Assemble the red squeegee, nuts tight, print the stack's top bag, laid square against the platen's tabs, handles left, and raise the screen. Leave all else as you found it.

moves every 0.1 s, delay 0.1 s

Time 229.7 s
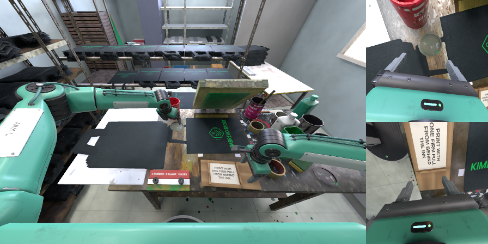C545 R572635305500600500501500600078e656564269 L481628381513594531592500460107e393549319 E500545

L483468480
L490479486
L495490493
hold
hold
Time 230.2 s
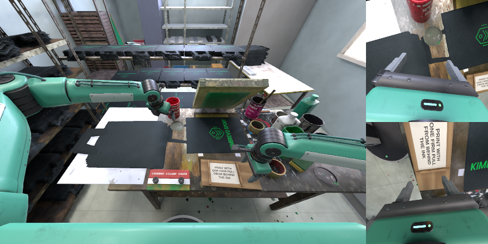C545 R572634305500600500501500600078e656563269 L475616374513594531592500460107e387543315 E500545

hold
hold
hold
hold
hold
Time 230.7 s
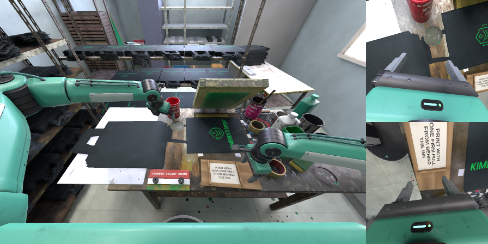C545 R572634305500600500501500600078e656563269 L475616374513594531592500460107e387543315 E500545

hold
hold
hold
hold
hold
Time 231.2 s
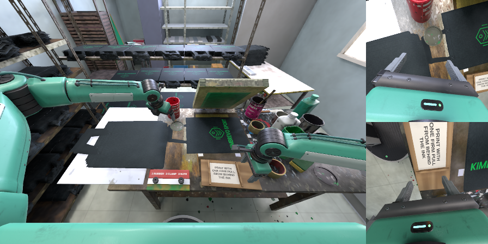C545 R572634305500600500501500600078e656563269 L475616374513594531592500460107e387543315 E500545

done
